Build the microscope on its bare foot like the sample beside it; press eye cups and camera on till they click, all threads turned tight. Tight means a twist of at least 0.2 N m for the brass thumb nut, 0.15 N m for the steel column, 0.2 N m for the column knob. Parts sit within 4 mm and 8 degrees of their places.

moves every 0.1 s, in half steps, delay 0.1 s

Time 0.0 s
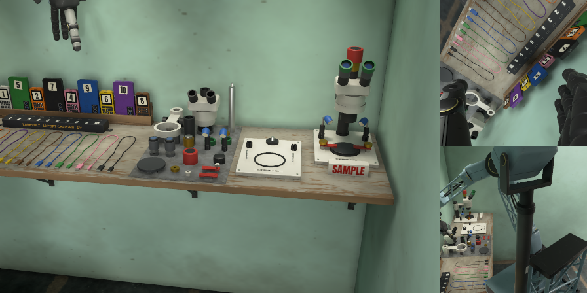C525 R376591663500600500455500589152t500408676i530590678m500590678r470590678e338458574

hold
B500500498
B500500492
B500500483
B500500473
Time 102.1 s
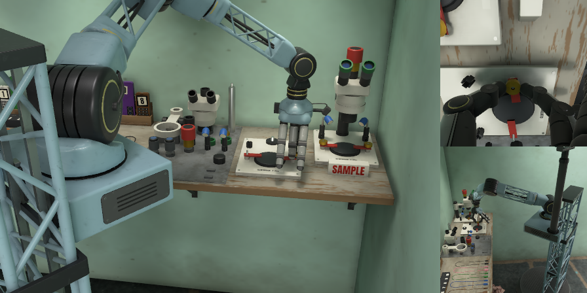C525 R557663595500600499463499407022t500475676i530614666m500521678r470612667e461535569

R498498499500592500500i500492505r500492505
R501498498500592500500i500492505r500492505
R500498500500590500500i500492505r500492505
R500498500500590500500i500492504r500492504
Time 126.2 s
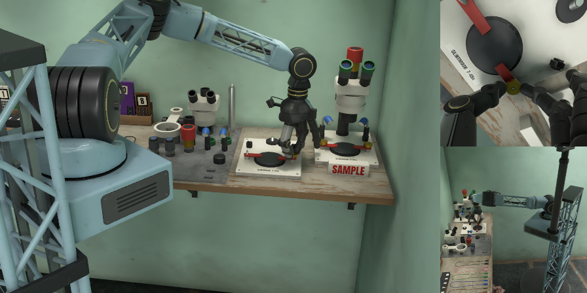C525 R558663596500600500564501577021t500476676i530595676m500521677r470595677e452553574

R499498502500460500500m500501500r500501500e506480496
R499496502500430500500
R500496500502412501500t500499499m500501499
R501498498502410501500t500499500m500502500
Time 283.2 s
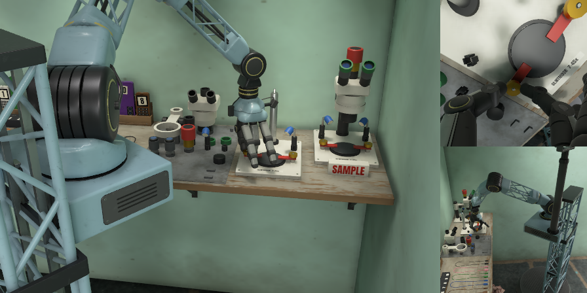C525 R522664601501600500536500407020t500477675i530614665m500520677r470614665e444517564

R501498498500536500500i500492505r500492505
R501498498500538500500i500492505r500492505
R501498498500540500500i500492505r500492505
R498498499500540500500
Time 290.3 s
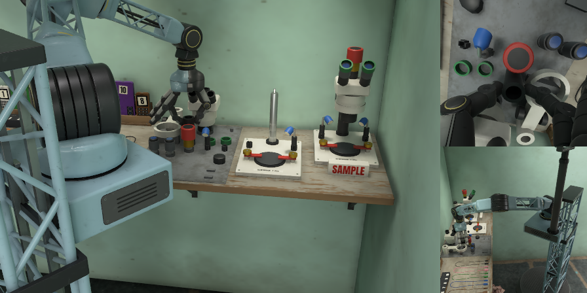C525 R474652637501600500400500490031t500472675i530618663m500526677r470621660e396537564

R503492499t500521492i500495504m500470488r500492506
R507478498i500497502r500492506
R527456497500498500500t500520493i500499500r500492505
R555436497500494500500i500499501r500492505
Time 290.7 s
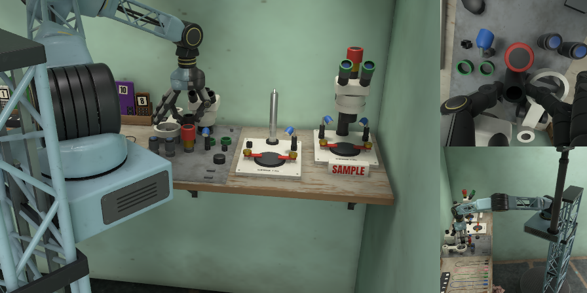C525 R476648637501600500401501490030t500473675i530609670m500526677r470610668e397535564

R580424495500492500500i500496502r500492505
R594418494500490500500i500494503r500492505
R600416494500490500500i500496502r500492504
R601414492499490502500i500495503r500495502
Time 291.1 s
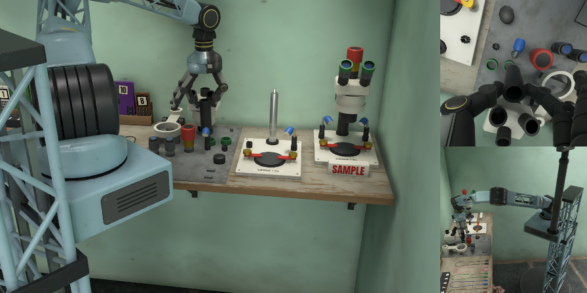C525 R491634636501600500401501484030t500473675i530604672m500526677r470602673e405529565

R603416493499490502500i500494503r500497501
R603416493500490500500i500495502r500496501
R600416494500490500500
R600416494500490500500i500497501r500498501
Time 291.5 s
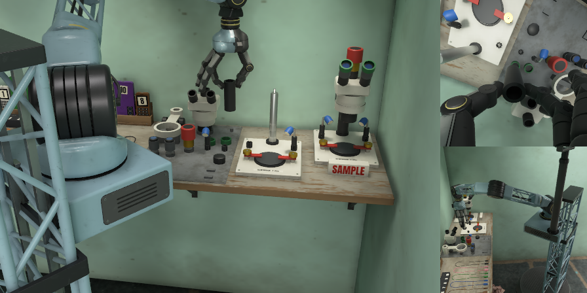C525 R511618634500600499403500477030t500473675i530598675m500526677r470596676e421522565

R600416494500488500500
R601418492500488500500
R596424493501490498500
R590438493501492498500
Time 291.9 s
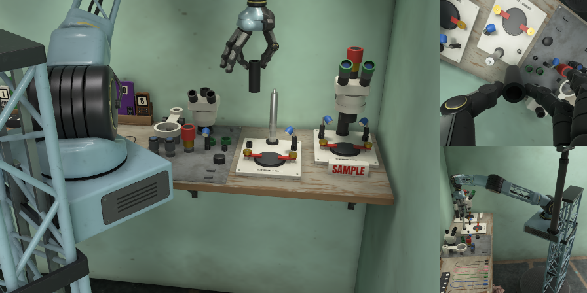C525 R534599632500600499405500469030t500473675i530596676m500526677r470595676e442517564

R572472496500494500500
R550512497500494500500
R526538499
R508538501
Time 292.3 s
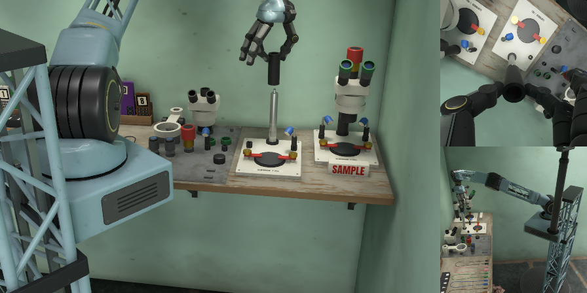C525 R545599632500600499406500465030t500473675i530596676m500526677r470595676e452520565

R500526500
hold
hold
R498498499
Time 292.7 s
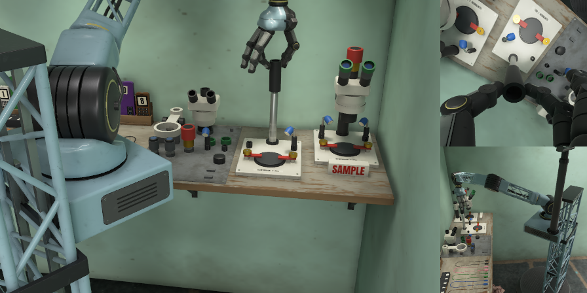C525 R545602632500600499406500465030t500473675i530596676m500526677r470595676e451521565

hold
hold
hold
R502500501501500503500
R504500501500500504500
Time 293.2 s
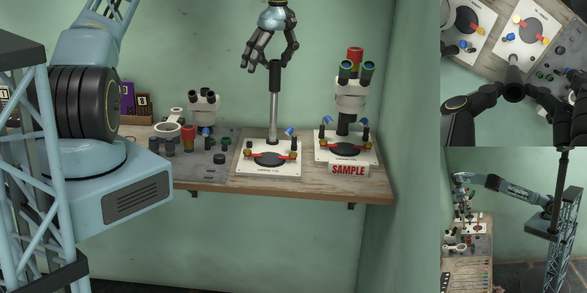C525 R545602632500600499406500465030t500473675i530596676m500526677r470595676e451521565

R506504500499500504500
R504508500
R500510500499500502500
R500510500
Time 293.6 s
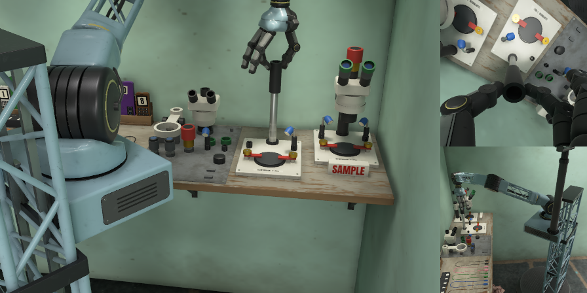C525 R545604632498600499406498465030t500473675i530596676m500526677r470595676e454522565

R501510498
R500512500
R498510499
hold
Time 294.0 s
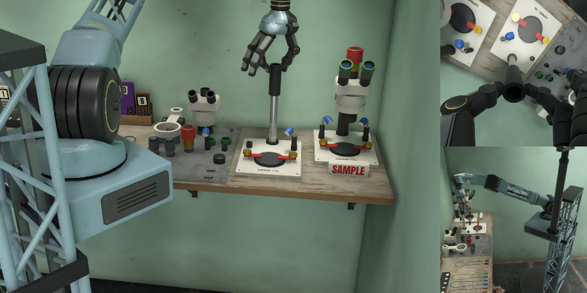C525 R545606632498600499406497465030t500473675i530596676m500526677r470595676e454523566

hold
R500498500
hold
R500502500
R501516498
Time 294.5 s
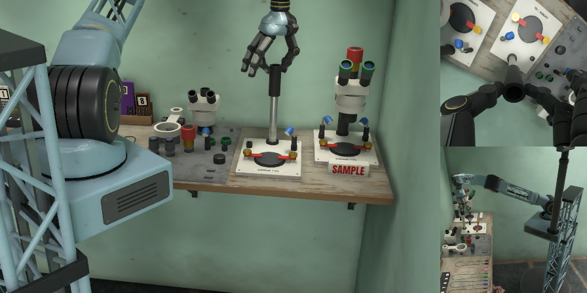C525 R545606632498600499406497465030t500473675i530596676m500526677r470595676e454523566

R500534500
R500558500
R500572500
R500580500
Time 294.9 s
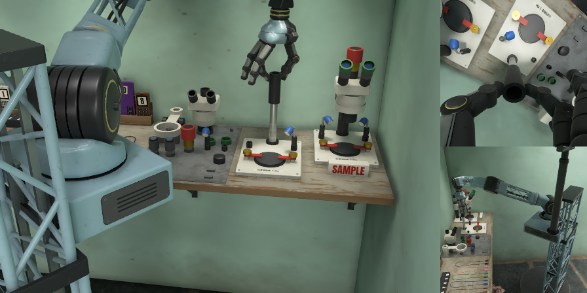C525 R545617632497600498406497465030t500473675i530596676m500526677r470595676e454528568

R500582500
R500584500
R500582500
R499580502
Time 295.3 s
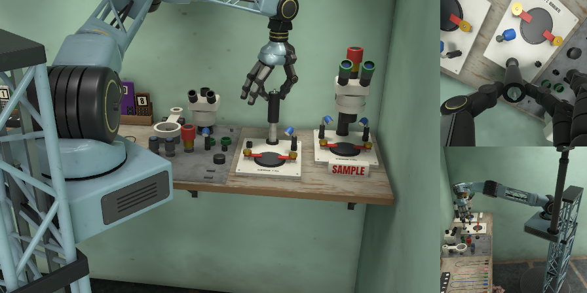C525 R546633632498600498406497465030t500473675i530596676m500526677r470595676e454536570

R499576502
R499562502
R500544500
R500520500
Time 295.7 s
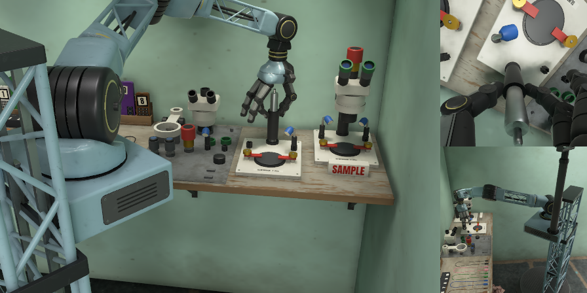C525 R545646632498600498406497465030t500473675i530596676m500526677r470595676e455543572

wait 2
R499500502
hold
Rt500510497m500484495
Rt500499500m500499500
Rm500501500
Rt500499500
hold
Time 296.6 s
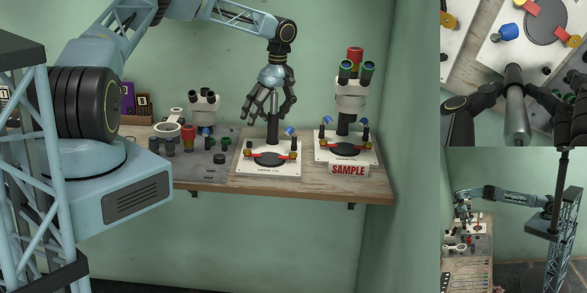C525 R545647632498600499406497465035t500471675i530596676m500529678r470595676e455543572

Rt500499500m500500499
Rt500495500i500502499m500504500r500502499
Rt500489500i500515492m500509500r500515492
Rt500487500i500517491m500511500r500520489
Rt500491500i500516490m500507500r500520488
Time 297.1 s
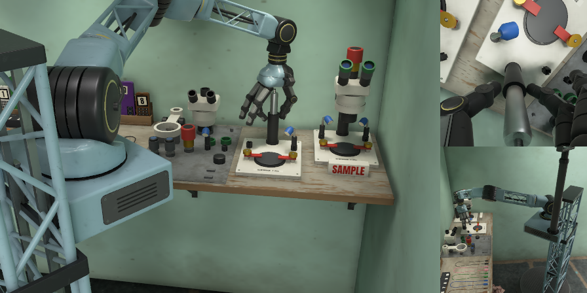C525 R545647633498600499406497465051t500463675i530607670m500536677r470607670e455543572

Rt500496500i500515489r500515489
Ri500512490m500501501r500510492
Ri500509493
Rr500505496
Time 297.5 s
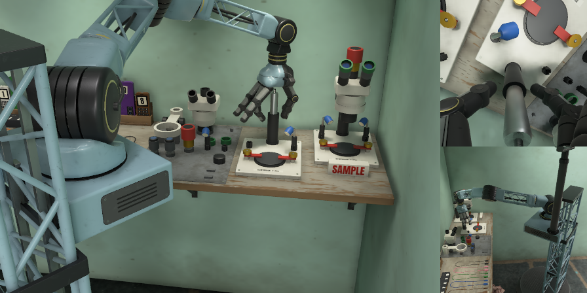C525 R545647632498600499406497465058t500459675i530621660m500540678r470620661e455543572

R501490498r500503497
R501474498
R501446498r500503497
R500412500
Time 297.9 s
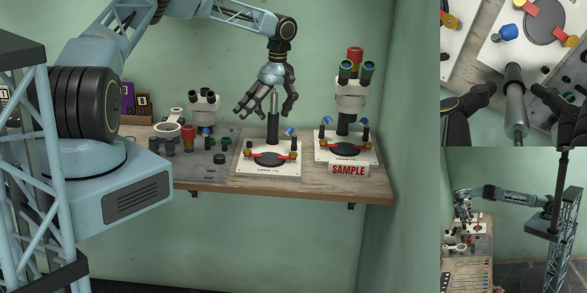C525 R545642632498600499406497465058t500459675i530624657m500540678r470622660e455540571

R500384500
R501372498
R499370497
R496372499
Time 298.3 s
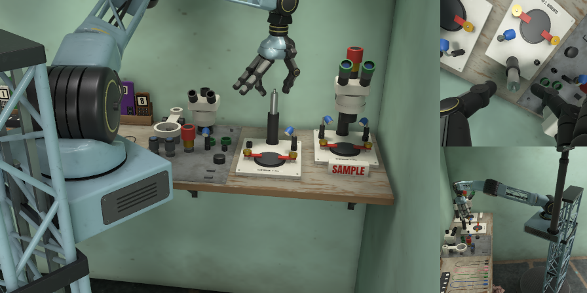C525 R545618632498600499406498465058t500459675i530624657m500540678r470622659e453528568

R480394497500498500500e480454484
R458430493500496500500
R427482490500492500500
R403524490500490500500
